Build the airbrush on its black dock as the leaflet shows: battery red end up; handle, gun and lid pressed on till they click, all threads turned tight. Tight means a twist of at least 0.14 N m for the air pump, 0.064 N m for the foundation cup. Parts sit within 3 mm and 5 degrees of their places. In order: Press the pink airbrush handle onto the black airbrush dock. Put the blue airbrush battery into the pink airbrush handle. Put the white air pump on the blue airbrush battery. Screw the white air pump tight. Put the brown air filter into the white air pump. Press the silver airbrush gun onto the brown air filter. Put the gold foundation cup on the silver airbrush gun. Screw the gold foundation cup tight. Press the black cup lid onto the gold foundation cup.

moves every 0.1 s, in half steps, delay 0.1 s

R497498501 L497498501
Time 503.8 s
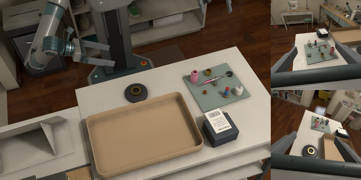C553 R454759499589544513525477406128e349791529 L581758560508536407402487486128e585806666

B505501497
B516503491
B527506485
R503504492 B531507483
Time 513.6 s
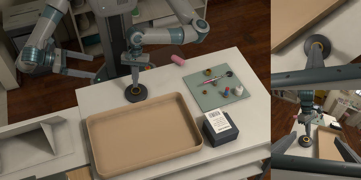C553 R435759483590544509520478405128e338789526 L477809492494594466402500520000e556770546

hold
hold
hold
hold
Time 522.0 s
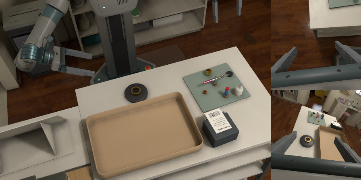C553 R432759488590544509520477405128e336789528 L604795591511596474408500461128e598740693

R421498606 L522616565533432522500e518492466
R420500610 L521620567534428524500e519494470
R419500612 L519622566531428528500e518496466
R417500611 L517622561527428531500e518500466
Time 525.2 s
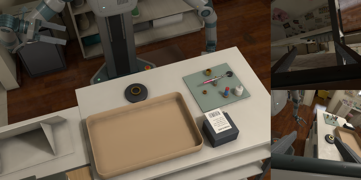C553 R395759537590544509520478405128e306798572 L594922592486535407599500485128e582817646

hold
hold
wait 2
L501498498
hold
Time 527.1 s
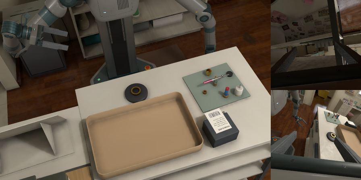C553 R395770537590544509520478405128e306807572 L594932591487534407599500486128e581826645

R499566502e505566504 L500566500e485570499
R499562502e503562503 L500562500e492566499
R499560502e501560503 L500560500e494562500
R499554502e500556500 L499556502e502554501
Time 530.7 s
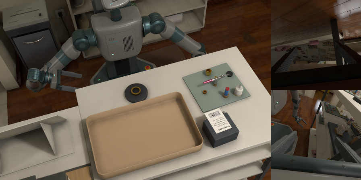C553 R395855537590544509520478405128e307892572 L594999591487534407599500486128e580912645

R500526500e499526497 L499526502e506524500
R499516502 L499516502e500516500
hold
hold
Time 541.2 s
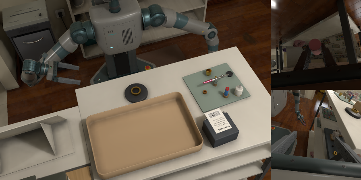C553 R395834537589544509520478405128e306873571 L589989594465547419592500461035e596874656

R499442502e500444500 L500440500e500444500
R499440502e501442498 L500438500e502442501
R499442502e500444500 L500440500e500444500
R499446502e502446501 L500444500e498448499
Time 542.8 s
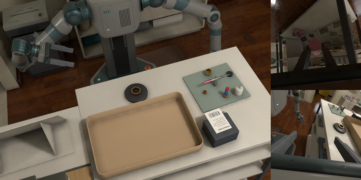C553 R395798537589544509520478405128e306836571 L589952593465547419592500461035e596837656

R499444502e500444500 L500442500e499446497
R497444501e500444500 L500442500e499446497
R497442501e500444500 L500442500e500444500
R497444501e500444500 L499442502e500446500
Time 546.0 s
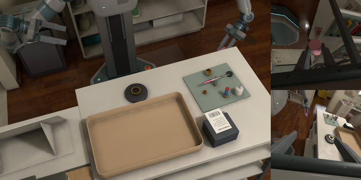C553 R396759537590544509520478405128e306798572 L609871603445573460558500419035e611750658

L541356510514548473500
L535354504512548472500
L526352498508548471500
L520352492506548470500e484438535
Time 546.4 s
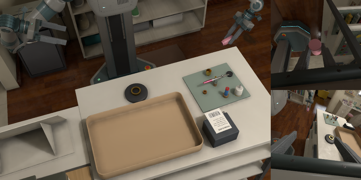C553 R396759537589544509520478405128e306798572 L616849604449584481534500406035e610734665

L514354484504548470500
L506354477504546472500
L500358464502546471500
L492364451500546470500
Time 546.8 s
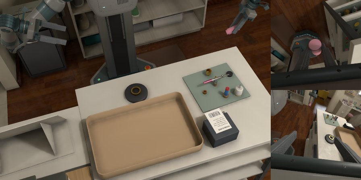C553 R396759537589544509520478405128e306798572 L619825602461592496508499400035e607724670

L484378429497548472500
L476392411495548471500
L468416391495548473500
L460436378493546472500
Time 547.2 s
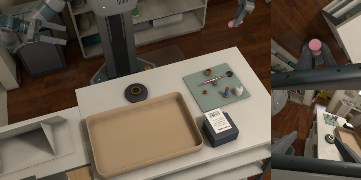C553 R395759537590544509520478405128e306798572 L617804591477597504481500402035e608724668

L455460372490544473500
L455474374487542476500
L461484393488536481500
L469490419490528486500
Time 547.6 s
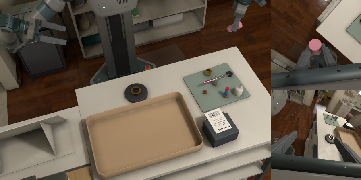C553 R396759537589544509520478405128e306798572 L611796571493600503456500410035e613742653

L478494452
hold
hold
hold
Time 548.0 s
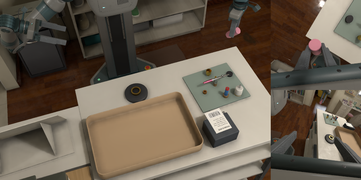C553 R395759537589544509520478405128e306798572 L607795561500600500446500416035e613751642

hold
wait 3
L499498504
hold
hold
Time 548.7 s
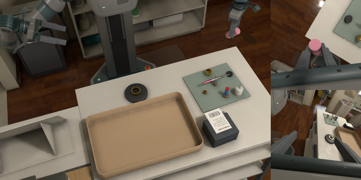C553 R395759537590544509520478405128e306798572 L606795560500600500446499416035e613752642

hold
L469498487502494507500e500510475
L438498470502486513500e499518453
L403498449503478522500e497530429
L381498435505472529500e495526416
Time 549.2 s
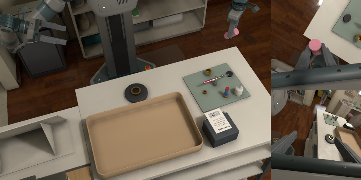C553 R396759537590544509520477405128e306798572 L603795559497600500448498414035e613752639

L368496429505470534500e492528413
L364496428505468535500
L362494427503468535500
L362496427503468535500
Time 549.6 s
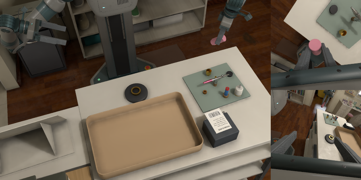C553 R395759537590544509520478405128e306798572 L583795547480598501464493407035e612757626

L363496425505466535500
L364496423504466537500
L363500425504466537500
L364504428502468537500
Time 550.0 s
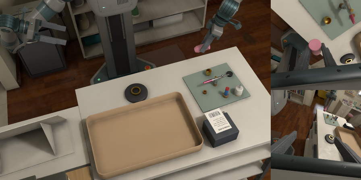C553 R395759537590544509520478405128e306798572 L561795535461592498483490402035e609764613

L364510429503468535500
L365516432503466535500
L366526434505466535500
L367534437502466537500
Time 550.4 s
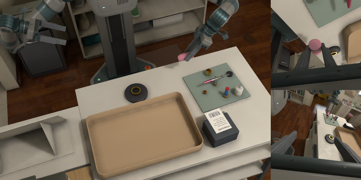C553 R395759537590544509520478405128e306798572 L538796523445583491504492400035e603772603

L370544442502466537500
L377556447503468535500
L401580457503474528500
L426598468501480522500
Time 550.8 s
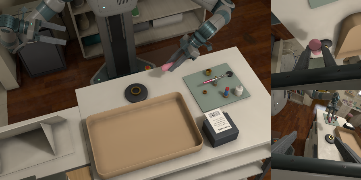C553 R395759537590544509520478405128e306798572 L517803513432571481523497403035e597784598

L459598484
L483582494
L496552501
hold
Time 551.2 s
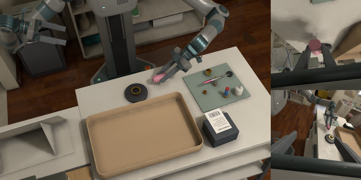C553 R395759537590544509520478405128e306798572 L507818508427565476532500405035e592795599

hold
hold
hold
hold
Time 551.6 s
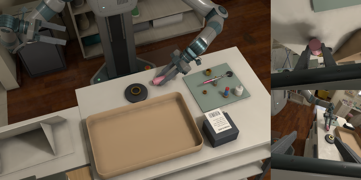C553 R395759537590544509520478405128e306798572 L507822508428565476532500405035e591796600

hold
L502498501
L504498501
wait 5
L501502503
L501504503
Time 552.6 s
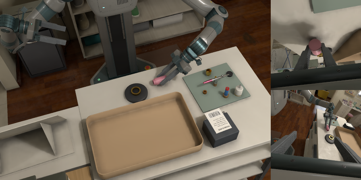C553 R395759537590544509520478405128e306798572 L507822508428565476532500405035e591796600

L501506503
L501506503
L499506502
L499504502
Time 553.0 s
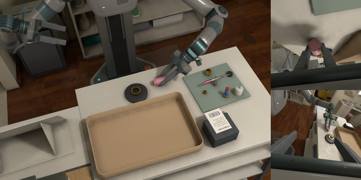C553 R395759537590544509520478405128e306798572 L508823508428565476532500405035e591796601

L499504502
hold
L501502503
L501504503
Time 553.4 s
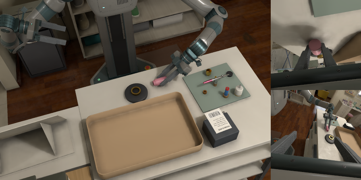C553 R395759537590544509520478405128e306798572 L507824508428565475532500405035e591797601

hold
L501506503
L501498503
hold
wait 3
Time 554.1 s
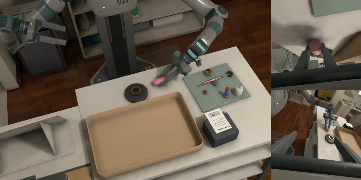C553 R395759537590544509520478405128e307798572 L507824508428565476532500405035e591797601

hold
L499498502500500500511
hold
hold
hold
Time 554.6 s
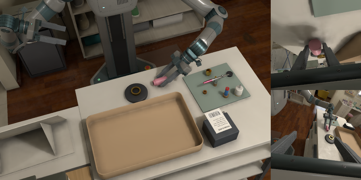C553 R395759537590544509520478405128e306798572 L507824508428565476532500405046e591797601

hold
hold
L501478503500500500510
L501456503
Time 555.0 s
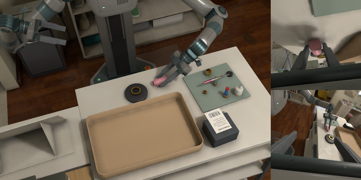C553 R395759537590544509520478405128e306798572 L507824508428565476532500405047e591797601

L501434504501508496500
L500424506501518492500
L497426509503538486500
L495434513503558480500
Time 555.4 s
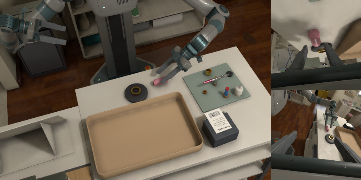C553 R395759537590544509520478405128e306798572 L507814509428567480527500404056e592793597

L495454515502582471500
L497470516496602463500
L499484516491618459500e422414346
L501488515486628461500e429380357
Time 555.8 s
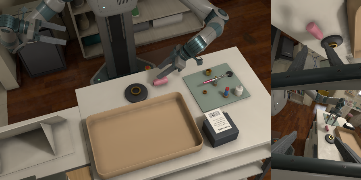C553 R395759537590544509520478405128e306798572 L507807511438578511481499402056e586783578

L502492511481632468500e439354377
L506494506481632476500e443336396
L509498505482632483500e438338411
L508502503488632492500e428348422
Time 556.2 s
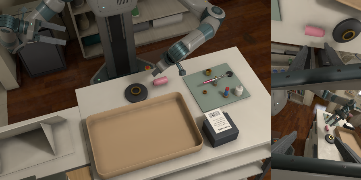C553 R395759537590544509520478405128e306798572 L506806512472589537419499441056e576762557

Re501498498 L508506501495632496500e416358431
L507510498503632499500e405378437
L508514496511632498500e389392440
L508516496517632495500e378410443
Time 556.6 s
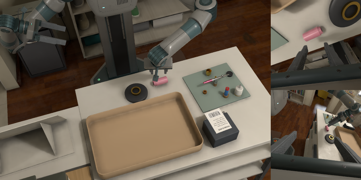C553 R395759537590544509520478405128e306798572 L507808512506590543401500512056e563738545

L508516494520626490500e381430452
L509516493520618484500e389456459
L508516490519604481500e397462468
L506514489515588482500e411470476
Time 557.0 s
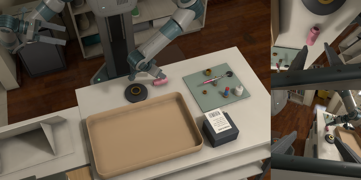C553 R395759537590544509520478405128e306798572 L508811511541584537432501574056e545726537

L503510491510568484500
L502506494506550487500
L503502497503530492500
hold
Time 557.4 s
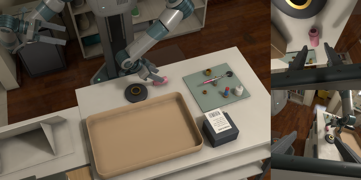C553 R395759537590544509520478405128e306798572 L508813509560577522465500594056e533721534

hold
L501500503
hold
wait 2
L499524502
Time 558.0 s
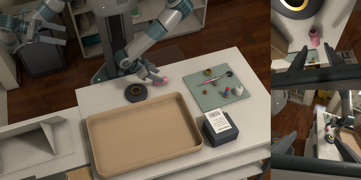C553 R395759537590544509520478405128e306798572 L508813509561577520469500595056e532721534

L499548502
L499562502
L499560502
L499540502
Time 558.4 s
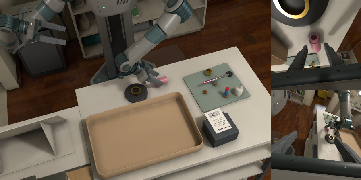C553 R395759537590544509520478405128e306798572 L508820508561576521468500595056e531726533

hold
L501506503
hold
hold
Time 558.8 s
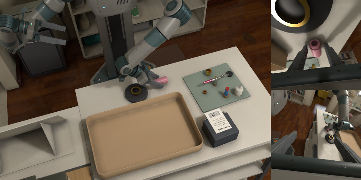C553 R395759537590544509520478405128e306798572 L508824508561576520469500595056e530729532

hold
L501498503500500500460
L501498503500500500460
L501498503500500500460
L501498503500500500490
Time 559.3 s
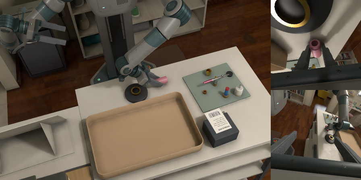C553 R395759537590544509520478405128e306798572 L508824508561576520469500595035e530729532

L501484503500500500490
L501458503500500500490
L496436501495492509500
L487426502489480526500
L475434498480466544500
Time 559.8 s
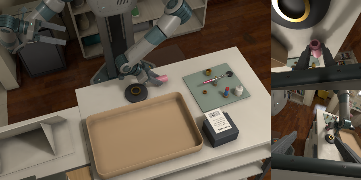C553 R395759536590544509520478405128e306798572 L508819508560577520468500595035e531726533

L464446494471456558500
L454458486464452566500e621472555
L443468480457448568500e621488559
L435476473452448566500
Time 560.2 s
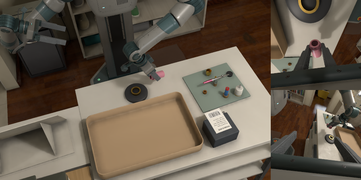C553 R395759537590544509520478405128e306798572 L503810507532593518449501586035e548719540

L433482468447446562500
L434488464442446558500
L435490463437446554500
L437490463434448549500
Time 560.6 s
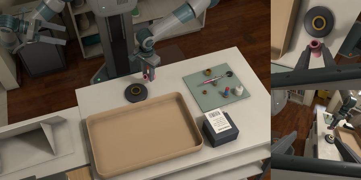C553 R395759537590543509520478405128e306798572 L492807502497600494425502566035e565719549

L440488464432452542500
L443488468433454536500
L450488468432454531500
L455492472436458526500
